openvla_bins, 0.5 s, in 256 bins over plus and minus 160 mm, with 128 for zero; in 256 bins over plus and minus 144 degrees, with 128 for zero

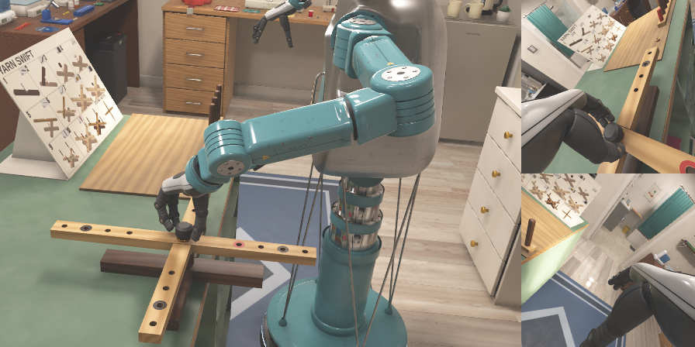R 42 -438 1783, -8 89 46, -98 -15 14, 96, tips 15 -12 123, 21 106 124, 4 106 125. L -137 97 959, -7 89 45, 79 33 -52, 40, tips 15 -20 124, 23 -74 126, 6 -74 125. Base. Camera 1436, 8 -89 -46

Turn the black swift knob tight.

128 128 128 128 128 128 255 128 128 128 128 128 128 128 128 128 128 128 128 130 109 118 104 128 128 128 128 128 128 128 128 128 128 128 128
